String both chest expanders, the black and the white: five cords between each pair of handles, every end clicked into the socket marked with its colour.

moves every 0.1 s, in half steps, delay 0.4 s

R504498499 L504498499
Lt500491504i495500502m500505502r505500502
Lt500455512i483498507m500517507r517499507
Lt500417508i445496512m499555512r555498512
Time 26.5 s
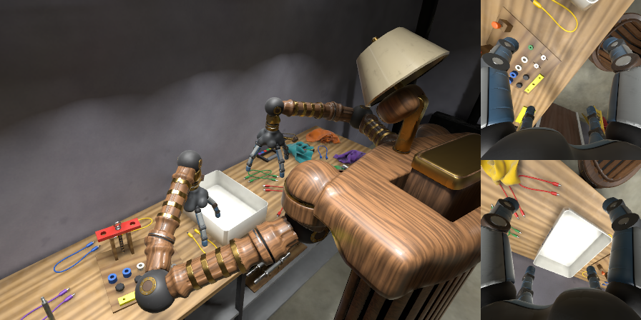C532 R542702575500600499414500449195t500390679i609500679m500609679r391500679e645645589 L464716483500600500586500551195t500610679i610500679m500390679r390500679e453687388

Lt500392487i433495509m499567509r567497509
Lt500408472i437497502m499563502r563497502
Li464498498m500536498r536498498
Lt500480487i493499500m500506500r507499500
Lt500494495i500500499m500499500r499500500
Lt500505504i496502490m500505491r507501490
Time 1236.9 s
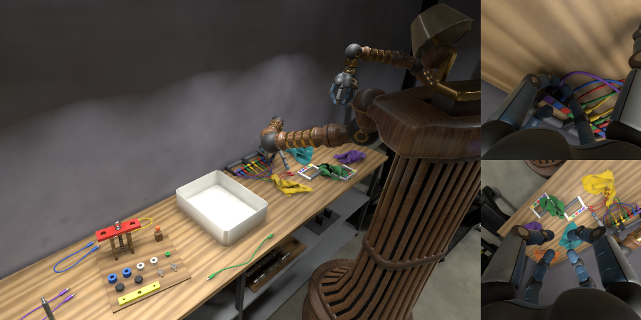C532 R648664675500600500421500562044t500468678i531500679m500531678r468500679e750611691 L563781705493600500571505430163t500648655i516499679m500466632r488500679e548690604

L502492500497500507500
hold
hold
hold
hold
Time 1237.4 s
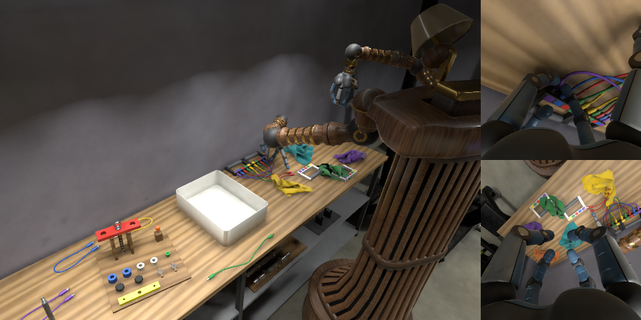C532 R648664675500600500421500562044t500468678i531500679m500531678r468500679e750611691 L563781705483598492570506429163t500648655i515500679m500466632r489501678e552687611

hold
Li491500495
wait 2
Li508500501r492500501
hold
Li508500501
Li508500500r492500501
Lr493500501
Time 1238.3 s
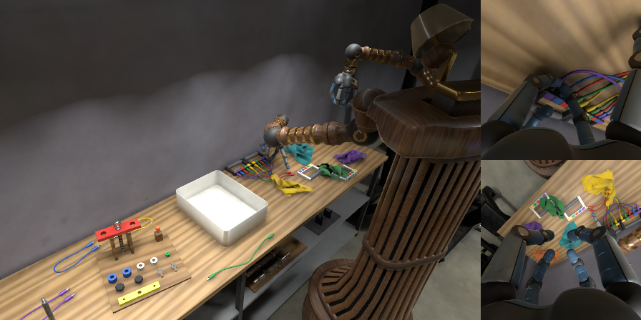C532 R648664675500600500421500562044t500468678i531500679m500531678r468500679e750611691 L563780705482598492570507429163t500648655i511500677m500466632r493500676e552687611

Li502500499r495500501
Li500500501
Li499500500r497500502
Lr496500503
Li499500500r495500503
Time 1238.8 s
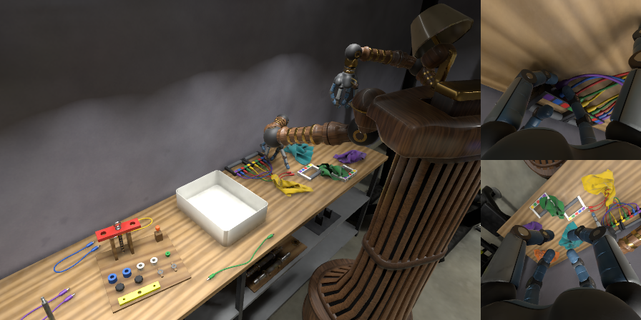C532 R648664675500600500421500562044t500468678i531500679m500531678r468500679e750611691 L563780705482598492570507429163t500648655i522500677m500466632r482500677e552687611

Lr495500503
hold
Lr497500502
Lr498499500
L502490498r499499499
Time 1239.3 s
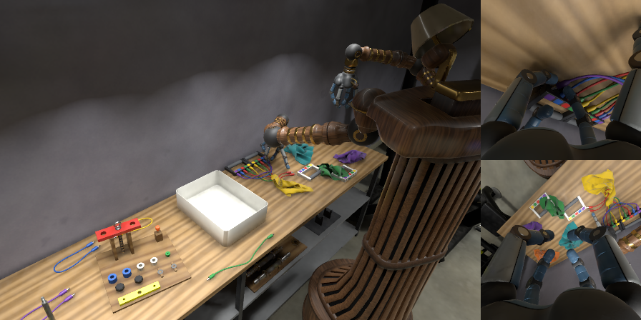C532 R648664675500600500421500562044t500468678i531500679m500531678r468500679e750611691 L563780705482598492570507429163t500648655i521500677m500466632r480500679e552687611

L502478498500500498500r500499498e497486508
L500466498501504494500r502500499
L498462498502510490500i499500501
L496466499506516485500r501501501
L494476499509522478500i499500501
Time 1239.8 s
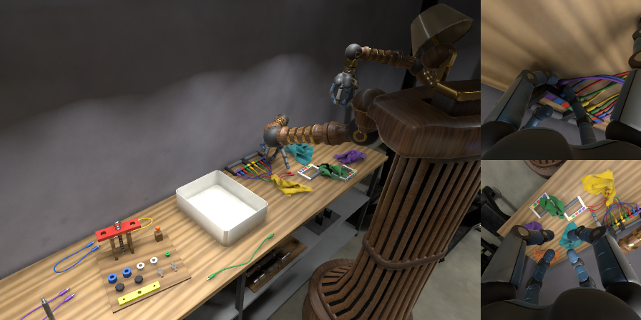C532 R648665675500600500421500562044t500468678i531500679m500531678r468500679e750611691 L563778705482598491570506429163t500648655i521500677m500466632r479499678e551685611

L492484497507520479500i499500501
L494488499506514485500
L500492500503508492500
hold
hold
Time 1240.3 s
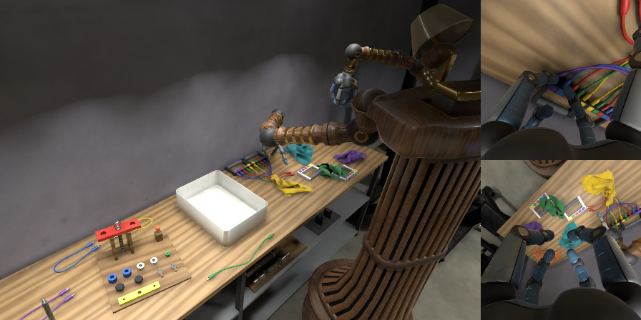C532 R648664675500600500421500562044t500468678i531500679m500531678r468500679e750611691 L562771705495600498560501420163t500648655i520500678m500466632r480500679e546684605

hold
L502496498
hold
hold
hold
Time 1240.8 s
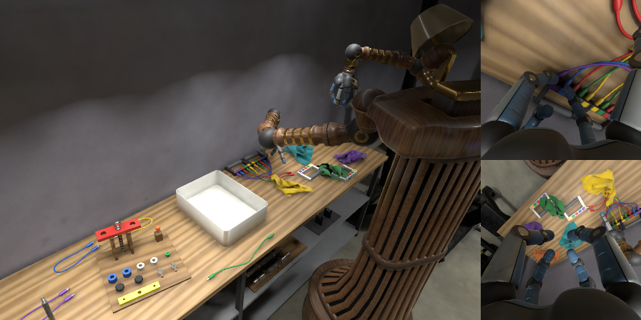C532 R648664675500600500421500562044t500468678i531500679m500531678r468500679e750611691 L561770705501600500556499417163t500648655i520500679m500466632r480500679e545685603

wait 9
Li508500500
hold
Li508500500
Li508500500
Li508500500
hold
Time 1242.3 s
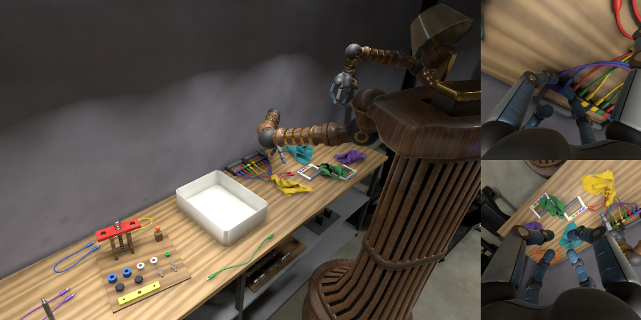C532 R648664675500600500421500562044t500468678i531500679m500531678r468500679e750611691 L561770705501600500556499417163t500648655i521500679m500466632r480500679e545684603

hold
hold
hold
L505508503
L505520509500496502500
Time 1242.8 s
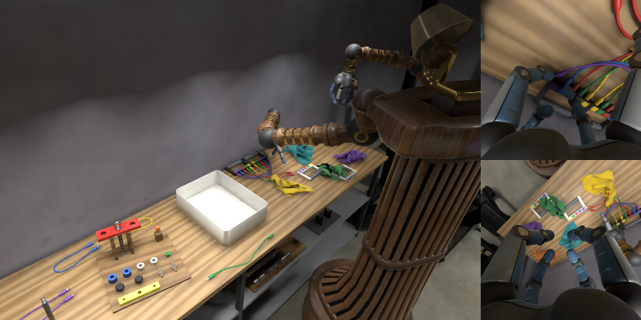C532 R648664675500600500421500562044t500468678i531500679m500531678r468500679e750611691 L561770705501600500556499417163t500648655i533500679m500466632r480500679e545684603

L506528511500494502500e519510521
L506530511e519508519
L505524505502498500500e515510516
L504518499
L502514498
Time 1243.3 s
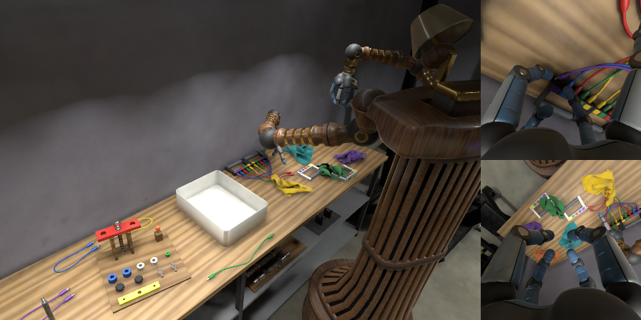C532 R648664675500600500421500562044t500468678i531500679m500531678r468500679e750611691 L561774707500600499558499418163t500648655i535500679m500466632r480500679e547686605

L502514498500502502500
L508510497500508502500
L514504498500516500500
L520502497500524500500r499500501
L521500495500530500500
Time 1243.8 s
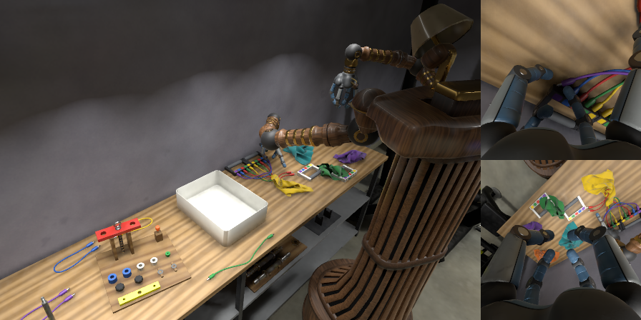C532 R648664675500600500421500562044t500468678i531500679m500531678r468500679e750611691 L562780708500600500558500419163t500648655i535500679m500466632r480500679e549688606

L523498493500532500500
L523498493500532500500e501492508
L521498493500532500500e501490508
L521498491500532500500r500500499e501494504
L523500491500534500500
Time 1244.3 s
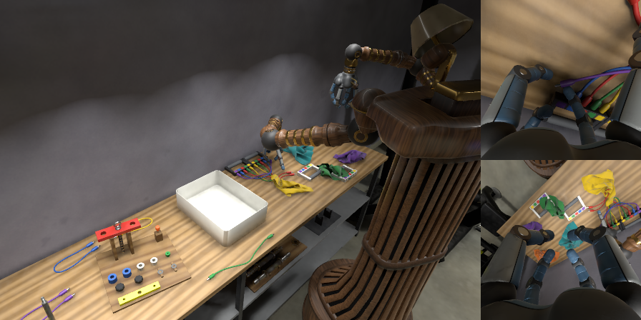C532 R648664675500600500421500562044t500468678i531500679m500531678r468500679e750611691 L566782707500600500540500408163t500648655i535500679m500466632r480500679e549689606

L521496491500532500500
L517488493500524500500
L512478496500516500500
L506468499500508500500
L502460502
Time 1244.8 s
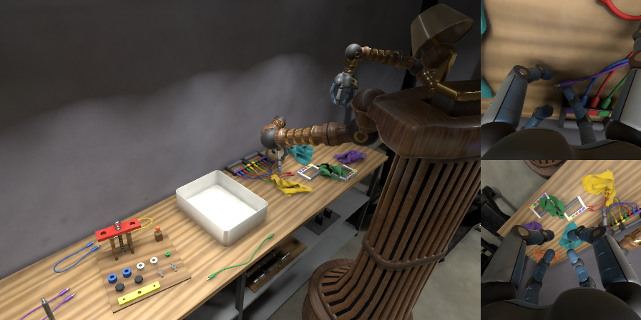C532 R648664675500600500421500562044t500468678i531500679m500531678r468500679e750611691 L571782705500600500509500400163t500648655i534500679m500466632r480500679e548687606

L500462502
L502470502
L502484500e502488512
hold
hold
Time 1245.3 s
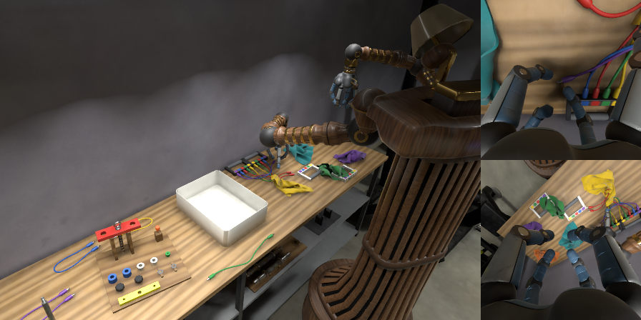C532 R648664675500600500421500562044t500468678i531500679m500531678r468500679e750611691 L573774705499600501498501400163t500648655i534500679m500466632r480500678e546684605

hold
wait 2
L504496497500502500500
hold
L502498500500500500500
hold
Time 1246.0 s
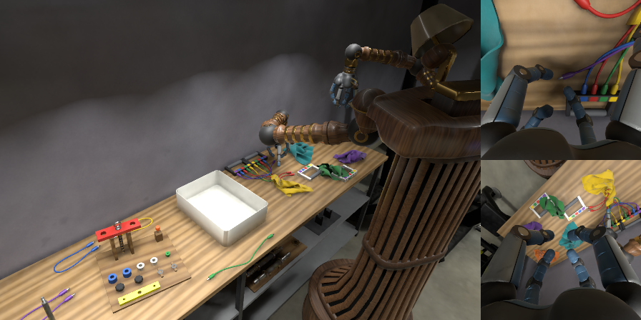C532 R648664675500600500421500562044t500468678i531500679m500531678r468500679e750611691 L573772705500600500499500400163t500648655i534500679m500466632r480500678e546681606

Li492500501
hold
Li492500501
Li491500499
Li492500499
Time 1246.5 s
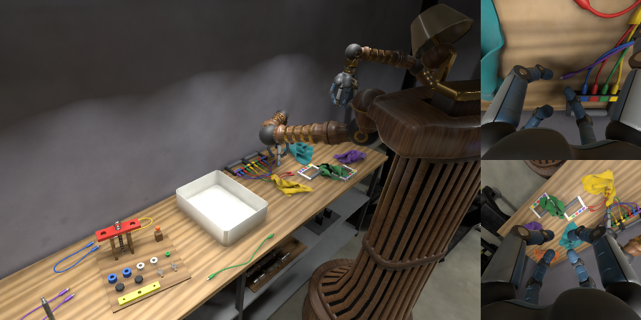C532 R648664675500600500421500562044t500468678i531500679m500531678r468500679e750611691 L573772705500600500498500400163t500648655i534500679m500466632r480500678e546681606

hold
hold
hold
hold
hold
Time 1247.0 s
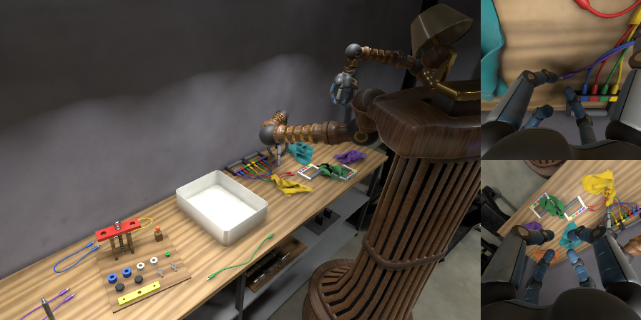C532 R648664675500600500421500562044t500468678i531500679m500531678r468500679e750611691 L573772705500600500498500400163t500648655i522500679m500466632r480500678e546681606

L500496500500508500500
L498494500500516500500
L496492503500526500500
L495492505500534500500
L495492505500538500500
L495492505500538502500
L497492505500530502500e504486514
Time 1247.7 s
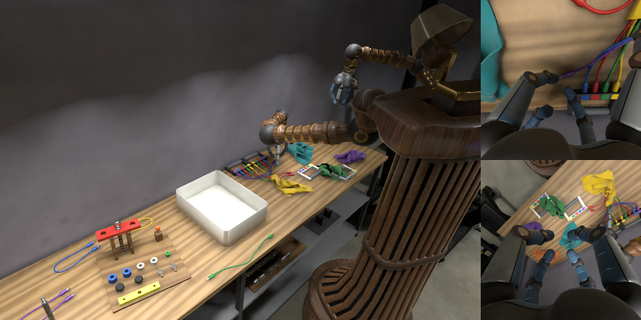C532 R648664675500600500421500562044t500468678i531500679m500531678r468500679e750611691 L572771706500600500492500400163t500648655i520500679m500466632r480500678e546681606

L498492502500518500500e504488514
L500494500500508500500
hold
hold
L502498498500500500500
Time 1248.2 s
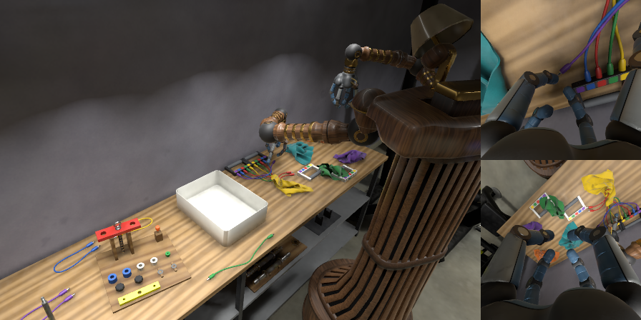C532 R648664675500600500421500562044t500468678i531500679m500531678r468500679e750611691 L571770707500600500460500408163t500648655i520500679m500466632r480500678e545678608

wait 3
L503508492
L502520484500498500500
L498530474500496500500
L496534470500496500500
L497536478500496500500
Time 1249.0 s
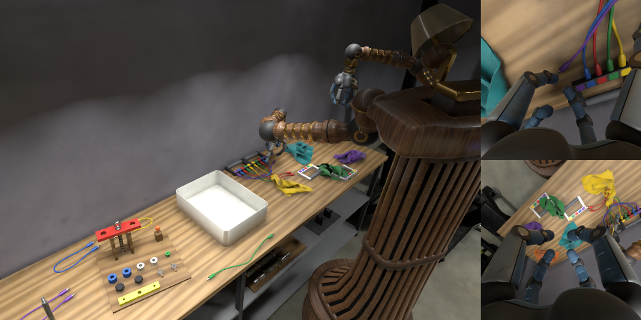C532 R648664675500600500421500562044t500468678i531500679m500531678r468500679e750611691 L570770708500600500456500410163t500648655i520500679m500466632r480500678e545677608

L500534486
L501524492
L502514498e505502507
hold
Lr500500501
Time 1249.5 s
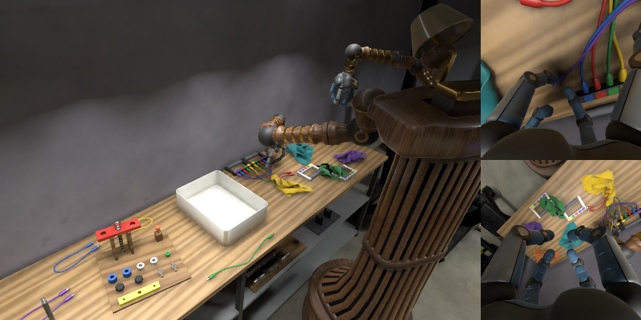C532 R648664675500600500421500562044t500468678i531500679m500531678r468500679e750611691 L569778702500600500459500409163t500648655i520500679m500466632r480500678e545683603

Li502499501
Li503499502
Li503499502r499499502
Li503499502
Li504499502r497499502
hold
